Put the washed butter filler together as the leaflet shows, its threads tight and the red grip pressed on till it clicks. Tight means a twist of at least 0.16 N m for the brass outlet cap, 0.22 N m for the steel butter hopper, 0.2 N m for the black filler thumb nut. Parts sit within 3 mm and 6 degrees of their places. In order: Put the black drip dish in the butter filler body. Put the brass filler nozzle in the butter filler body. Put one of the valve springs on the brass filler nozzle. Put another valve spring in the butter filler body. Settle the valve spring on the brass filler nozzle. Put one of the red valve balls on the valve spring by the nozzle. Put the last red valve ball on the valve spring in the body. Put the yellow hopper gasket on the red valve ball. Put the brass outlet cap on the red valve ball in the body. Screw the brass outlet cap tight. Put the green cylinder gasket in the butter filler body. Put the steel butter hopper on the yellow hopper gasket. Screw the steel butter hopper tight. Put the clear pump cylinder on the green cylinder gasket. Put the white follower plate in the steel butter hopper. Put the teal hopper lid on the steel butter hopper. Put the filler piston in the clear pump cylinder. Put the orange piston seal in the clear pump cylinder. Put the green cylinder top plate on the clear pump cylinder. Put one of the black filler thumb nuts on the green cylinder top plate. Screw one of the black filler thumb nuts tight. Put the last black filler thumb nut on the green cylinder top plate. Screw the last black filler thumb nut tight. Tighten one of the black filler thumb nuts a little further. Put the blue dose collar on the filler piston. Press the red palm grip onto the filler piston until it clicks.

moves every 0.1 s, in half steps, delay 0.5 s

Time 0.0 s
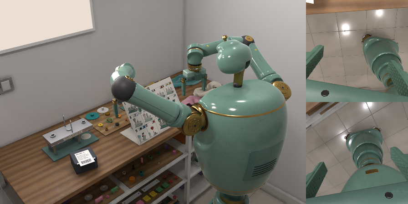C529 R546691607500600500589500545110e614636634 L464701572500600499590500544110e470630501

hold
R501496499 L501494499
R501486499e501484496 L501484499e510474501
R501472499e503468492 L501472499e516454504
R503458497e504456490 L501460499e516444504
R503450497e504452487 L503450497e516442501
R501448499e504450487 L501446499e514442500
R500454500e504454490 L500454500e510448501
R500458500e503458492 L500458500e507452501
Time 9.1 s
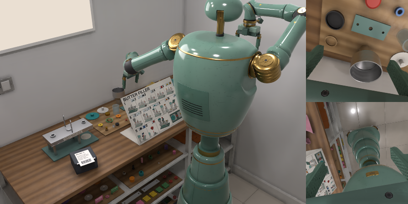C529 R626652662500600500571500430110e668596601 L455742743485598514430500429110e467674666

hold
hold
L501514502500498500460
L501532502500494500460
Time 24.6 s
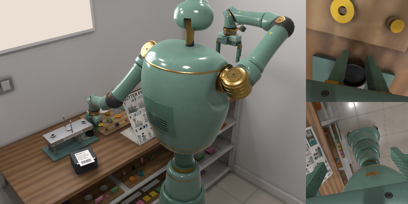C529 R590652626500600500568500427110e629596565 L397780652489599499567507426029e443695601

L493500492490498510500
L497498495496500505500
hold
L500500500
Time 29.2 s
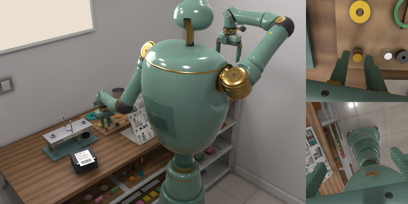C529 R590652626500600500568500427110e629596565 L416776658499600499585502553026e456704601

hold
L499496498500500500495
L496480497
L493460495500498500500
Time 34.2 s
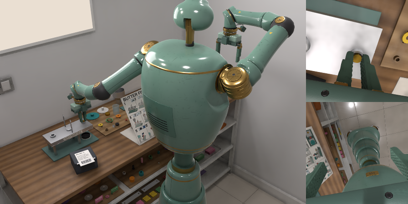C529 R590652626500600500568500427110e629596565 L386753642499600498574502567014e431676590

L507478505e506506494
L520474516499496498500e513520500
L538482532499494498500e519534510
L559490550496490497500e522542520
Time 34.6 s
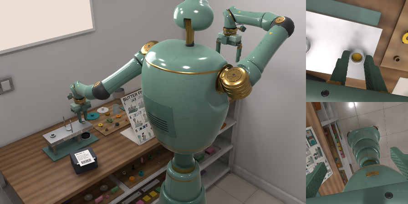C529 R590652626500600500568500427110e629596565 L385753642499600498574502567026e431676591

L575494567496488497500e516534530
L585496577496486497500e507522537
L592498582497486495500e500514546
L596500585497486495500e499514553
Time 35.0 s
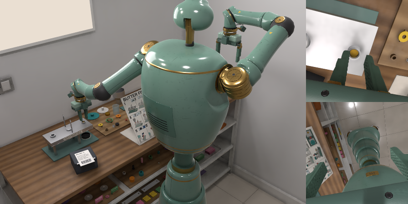C529 R590652626500600500568500427110e629596565 L387750643499600498573502568026e432678590

L596498585497486495500e501512561
L596498585497484495500e504512566
L596498585497484495500e506510574
L596502585497484495500e511512578
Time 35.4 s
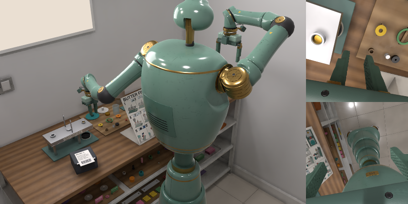C529 R590652626500600500568500427110e629596565 L402748657501600497567502574026e435685595

L596504585497486495500e519512581
L595510583499486494500e527514583
L595518583499484494500e537514582
L592532582499484494500e549518583
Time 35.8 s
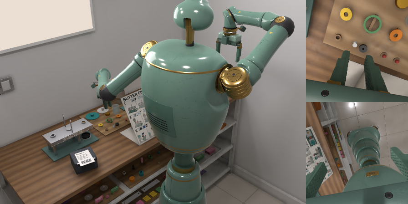C529 R590652626500600500568500427110e629596565 L425749677505600495557502582026e436688612

L589542581499486494500e561520583
L587552576499486494500e570520578
L581558570499484494500e577516575
L570558562502486495500
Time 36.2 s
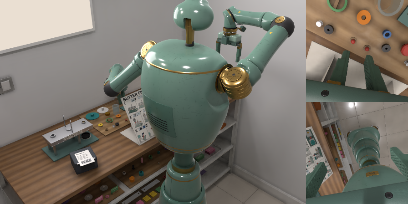C529 R590652626500600500568500427110e629596565 L443750693508599493549502587026e439690625

L560554552503490496500
L543544538501494497500
L529532525502496499500
L517518514
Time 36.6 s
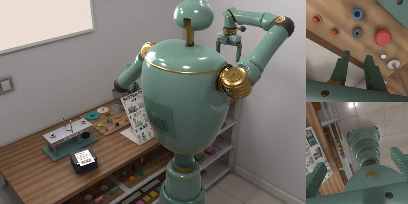C529 R590652626500600500568500427110e629596565 L464761712514599492538502593026e456694648

L507508505
hold
hold
hold
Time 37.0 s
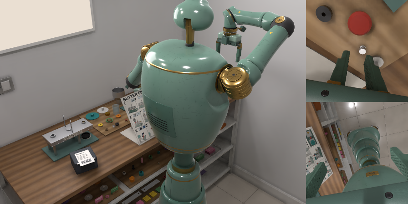C529 R590652626500600500568500427110e629596565 L475771723517598493531502595026e468693659

hold
Le492494502
hold
hold
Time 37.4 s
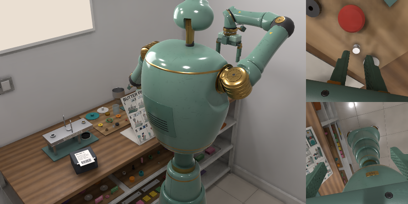C529 R590652626500600500568500427110e629596565 L476773724517598494531501595026e470693660

hold
L503514496
L503526494
L503530496
L501526497500500500500
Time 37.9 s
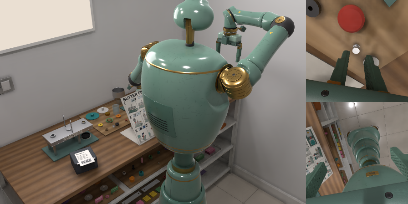C529 R590652626500600500568500427110e629596565 L476773724517598494531501595026e468692660

L501520497
L499514498
hold
hold
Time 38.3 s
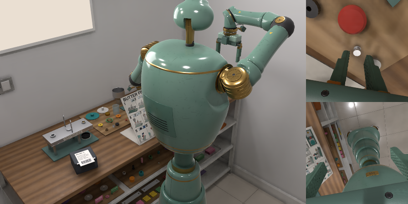C529 R590652626500600500568500427110e629596565 L477777723517598494531501595026e471692661

hold
hold
L500500500500500500482
hold
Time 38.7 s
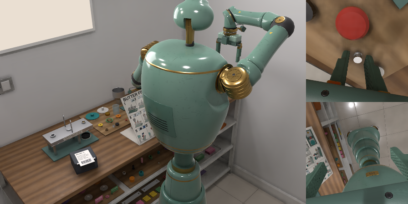C529 R590652626500600500568500427110e629596565 L477781723517598494531501595026e474692663

hold
L500498500
L495490496
L487476489500502500500
L472462477501506502500
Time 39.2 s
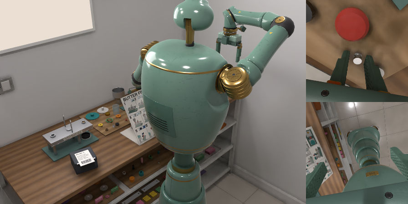C529 R590652626500600500568500427110e629596565 L477781723517598494531501595013e474692664

L453452459501510506500
L436444444501512506500
L423438433501514506500
L413440424501516506500
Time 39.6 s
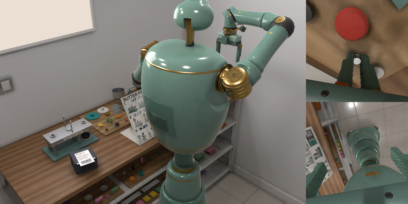C529 R590652626500600500568500427110e629596565 L476780722517598494531501595012e470693661

L409446420502518508500
L406456419502516508500
L402466416502516508500
L400476415502516508500
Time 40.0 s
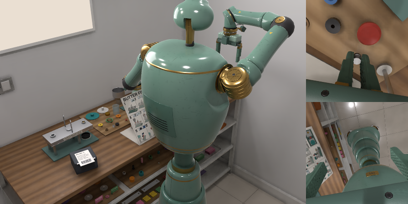C529 R590652626500600500568500427110e629596565 L465769713512599495538500593012e453694645

L400484415504516507500
L408490422504516507500e481486419
L420496432504514507500
L438500449503508505500
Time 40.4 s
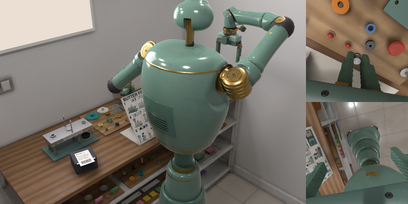C529 R590652626500600500568500427110e629596565 L449759699507600496547501588012e440689631

L458500464501504502500
L475500479
L490500490
L496500497499500503500
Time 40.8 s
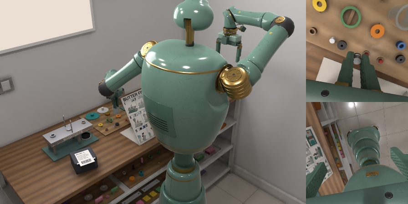C529 R590652626500600500568500427110e629596565 L426754680501600498558501581012e433684609

hold
L500500500500500500500
R500494500 L502494499e492484502
R499480498e499480498 L501480502e476446506
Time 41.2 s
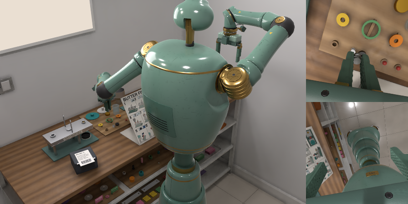C529 R590652626500600500568500427110e629596565 L419754673500600499561501579012e432683605

R499464498e496464497 L501464502e465414512
R499456498e496456497 L500456500e465402515
R500458500e497456499 L501458497e470406516
R502470499e499466498 L502468499e476418518
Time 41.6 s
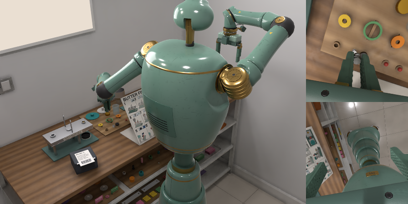C529 R590652626500600500568500427110e629596565 L418754673499600499561502579012e431681605

R502486499 L500484500e482444517
Le491476512
hold
R500498500
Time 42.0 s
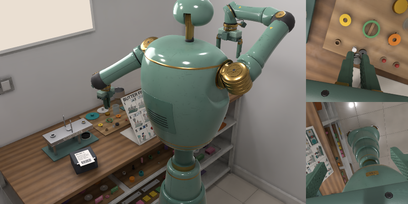C529 R590645626500600500568500427110e629589564 L418748673499600499561502579012e426667607

hold
B498500500
B491500500
B477500500
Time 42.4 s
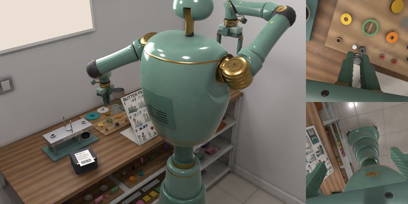C529 R590642626500600500568500427110e628585564 L418744673499600499561502579012e422655610

B463500500
B451501500
B445501500
B445500500
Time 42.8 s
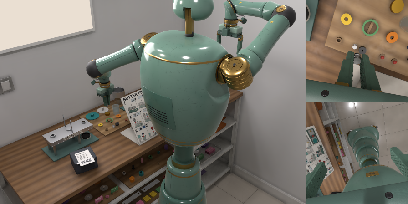C529 R590642626500600500568500427110e628585564 L418744673499600499561502579012e422655610

B451500500
B461500499
B475500499
hold
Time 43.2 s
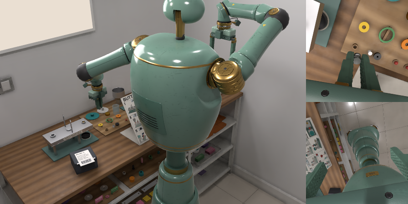C529 R575641612500600500568500427110e613585550 L403744659499600499561501579012e407655596

hold
hold
hold
hold
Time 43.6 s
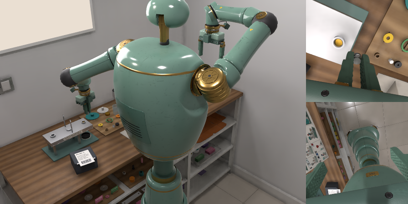C529 R562641600501600500568500427110e601585539 L391744648499600499561501579012e395655585

hold
hold
hold
hold
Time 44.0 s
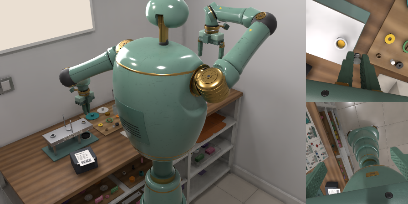C529 R563642601500600500568500427110e601585539 L391744648499600499561502579012e394655585

hold
hold
L499500498499502498500
L493504490493510492500e505512502
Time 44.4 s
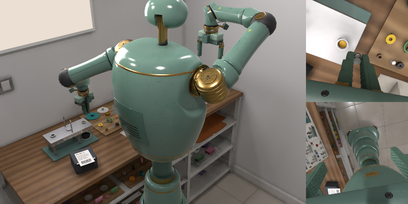C529 R562641601500600500568500427110e601585539 L391744648499600499561501579012e394655585

L485508481488518486500e511526503
L479516473483522482500e515534510
L475522470483522482500e517536518
L483524482489514488500e518534516
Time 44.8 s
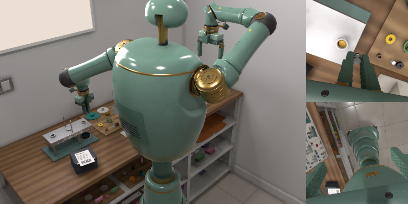C529 R562641601500600500568500427110e601585539 L391744648499600499561501579012e394655585

L493522490e515528508
hold
L499502498
hold
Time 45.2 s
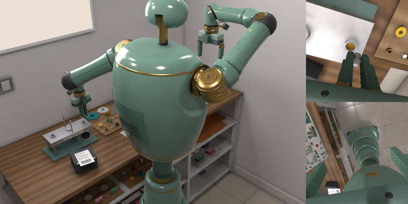C529 R563641601500600500568500427110e601585539 L387747643511599487572501569012e397662587

hold
hold
hold
L503500501
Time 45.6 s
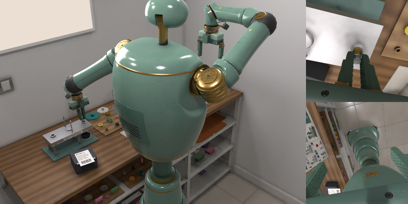C529 R563641601500600500568500427110e601585539 L386750641512598485574501567012e399665588

hold
L501498502
hold
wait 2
L499502498
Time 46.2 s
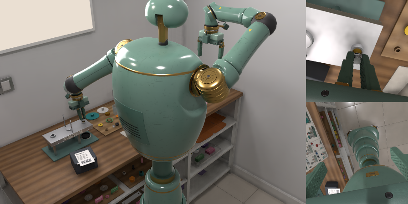C529 R563641601500600500568500427110e601585539 L386750642512598485574501568012e399665588

L498506496500502500500e507512496
L499508498e511518494
L499508498501500502500e510518497
L499508498e510514497
L500508500
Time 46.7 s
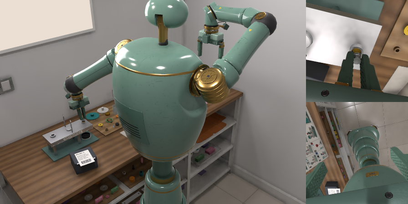C529 R563641601500600500568500427110e601585539 L386750642512598485574501567012e399665588

L500506500
L500504500
hold
hold
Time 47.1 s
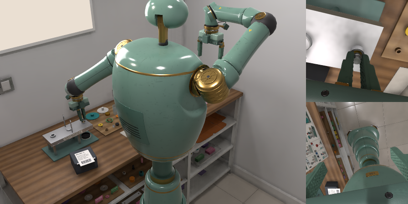C529 R563641601500600500568500427110e601585539 L385752641511598485574501567012e401669588

hold
L500500500500500500513
hold
hold
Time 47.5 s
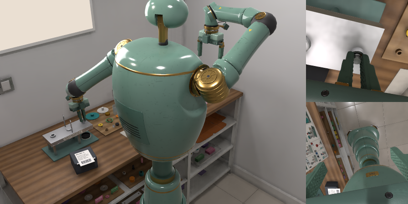C529 R563641601500600500568500427110e601585539 L385753641511598485574502567012e402670588

hold
L505492502500506500500
L512480505501516502500
L527476517504532503500
L547482529505552502500
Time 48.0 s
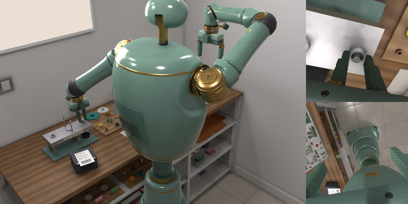C529 R563641601500600500568500427110e601585539 L385753642511598485574502567025e402670588

L565494540506568503500
L578508547508578502500
L581522549510582501500
L579538548511584499500e529536532
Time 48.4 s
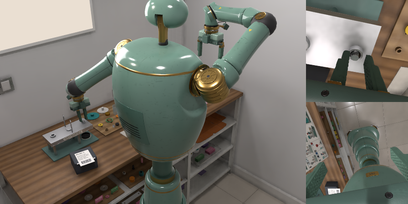C529 R563641601500600500568500427110e601585539 L387752642510598485578502563025e401669588

L573552547510584497500e536542533
L569560544510584497500
L565560540510580497500
L558558535509574495500
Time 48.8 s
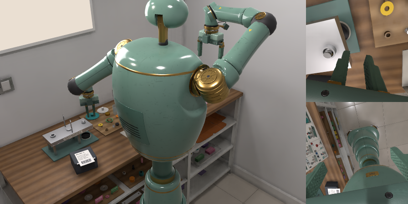C529 R563641601500600500568500427110e601585539 L401751652500599488599501514025e403670593

L547550527507556496500
L533536519505532497500
L519520510502512499500
hold
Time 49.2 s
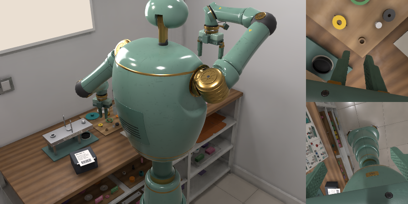C529 R563641601500600500568500427110e601585539 L417763661497600495588500453025e411679600

hold
L499500498
hold
L499506498
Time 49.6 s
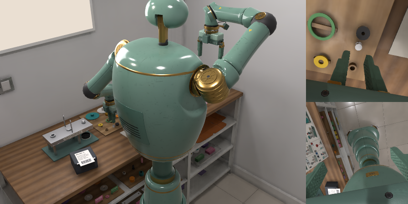C529 R563641601500600500568500427110e601585539 L426772667498600499567501426025e416683605

L497518499
L497526499501500497500
L500528500
L501524497
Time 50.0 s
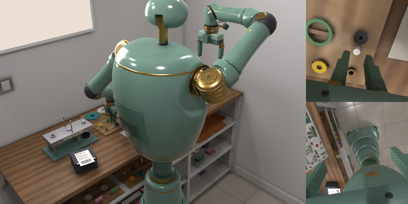C529 R563641601500600500568500427110e601585539 L426773667498600499567501426025e417683606

L502516499
L500508500
hold
hold
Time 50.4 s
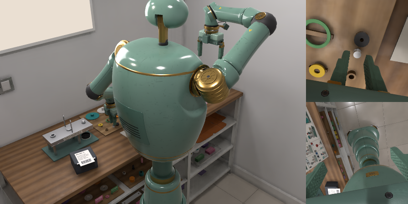C529 R563641601500600500568500427110e601585539 L426777667499600499567500426025e418684606

hold
L500500500500500500483
hold
hold
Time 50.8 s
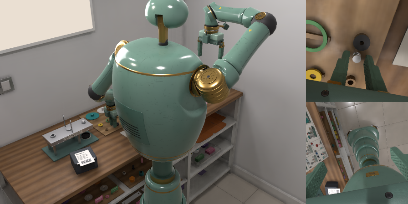C529 R563641601500600500568500427110e601585539 L426780667500600499567500426025e421686607

hold
L495490496500496500500
L487474489501488502500
L472458479500478500500
L453446464500468500500
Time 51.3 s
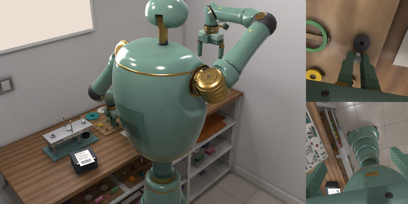C529 R563641601500600500568500427110e601585539 L426780667500600499567500426013e421686607

L437436450500458500500e448464437
L425428441499450498500e448458426
L417424436499446498500e451452422
L414424433500444500500e459452420
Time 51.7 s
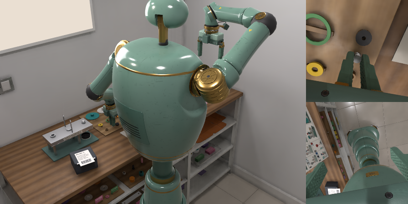C529 R563641601500600500568500427110e601585539 L424777666499600500571501430013e418685606

L411426432500444500500e484476416
L408432431500444500500e513506415
L404442427498444501500e534526425
L401454422498444501500e529520441
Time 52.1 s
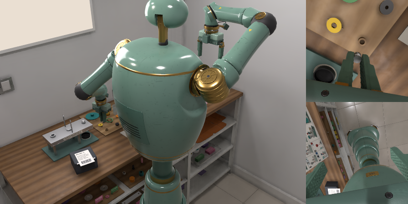C529 R563641601500600500568500427110e601585539 L408760653499600500592501461013e405674588

L396470418498444501500e522514456
L393484417498444501500e512504471
L395500416499444498500e502496483
L396510418500444500500e494490494
